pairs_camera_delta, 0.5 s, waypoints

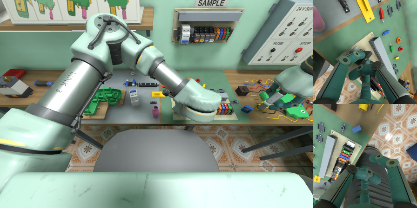R 398 1 398, 0 58 82, 0 82 -58, 30, tips 0 27 106, 18 11 146, -18 10 146. L 114 4 512, 1 1 100, -2 -100 1, 17, tips 0 -28 106, 10 -2 148, -11 -1 148. Base. Head 0 55. Camera 476, 0 -58 -82

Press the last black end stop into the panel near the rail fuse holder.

R: position x=+0 y=+0 z=+0 grip=+1 thumb thumb_x=+0 thumb_y=+0 thumb_z=-1 index index_x=+1 index_y=+0 index_z=+0 middle middle_x=+0 middle_y=+0 middle_z=+0 | L: position x=-3 y=+0 z=-1 rotation rx=+0.9 ry=-0.2 rz=+0.7 grip=-15 thumb thumb_x=+0 thumb_y=+0 thumb_z=+0 index index_x=-15 index_y=+2 index_z=-7 middle middle_x=+14 middle_y=+2 middle_z=-6 | base forward=+0 left=+0 turn_left=+0.0
